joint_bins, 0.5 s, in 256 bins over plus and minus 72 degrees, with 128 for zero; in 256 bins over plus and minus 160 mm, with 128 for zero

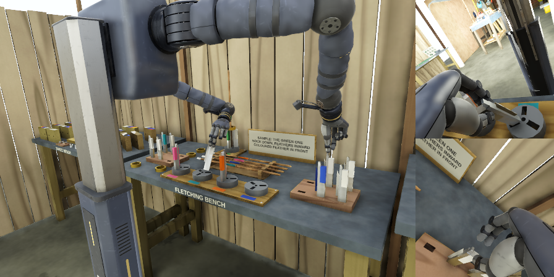R joints 92 69 -133 91 45 -15 56, 534 -433 934, 3 -1 -100, 99 12 3, 22, tips 15 28 124, 23 65 125, 6 65 125, -10 40 66, -21 39 60. L joints 61 6 -95 42 129 -98 -112, 408 22 913, -45 -4 -89, 75 52 -40, 6, tips 14 -37 124, 23 -58 125, 8 -58 126, -10 -43 56, -22 -42 51. Torso joints 843. Base. Camera -421 -744 1221, 70 67 -24, 68 -73 -6

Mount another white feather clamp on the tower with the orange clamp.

126 127 131 125 140 126 120 59 128 128 128 128 128 128 128 128 128 128 128 128 128 128 128 128 128 128 127 128 128 127 0 129 129 128 128 128 128 128 128 127 128 128 128 128 128 128 129 128 128 128
